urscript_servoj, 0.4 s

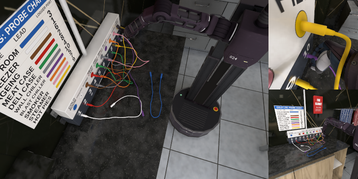R joints 136 60 121 75 -46 19 -24, 123 -743 52, 29 -50 -81, -96 -14 -25, 2, tips 13 29 89, 17 49 92, 5 37 53, -9 36 47, -18 35 43. Torso joints 736. Base. Camera 872 -221 903, -43 -25 -87, -46 89 -3
servoj([2.3729, 1.0552, 2.1087, 1.3143, -0.7955, 0.3237, -0.4168])
rq_move(250)
set_thumb([0.013, 0.029, 0.089])
set_index([0.017, 0.049, 0.092])
set_middle([0.005, 0.037, 0.053])
set_ring([-0.009, 0.036, 0.047])
set_little([-0.018, 0.035, 0.043])
set_torso([0.736])
set_base([0.000, 0.000, 0.0000])

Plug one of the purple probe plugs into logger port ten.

servoj([2.3818, 1.0255, 2.0825, 1.3632, -0.7929, 0.2950, -0.4058])
rq_move(209)
set_thumb([0.013, 0.021, 0.090])
set_index([0.014, 0.058, 0.091])
set_middle([0.005, 0.037, 0.058])
set_ring([-0.009, 0.034, 0.051])
set_little([-0.017, 0.033, 0.046])
set_base([0.000, 0.000, 0.0002])
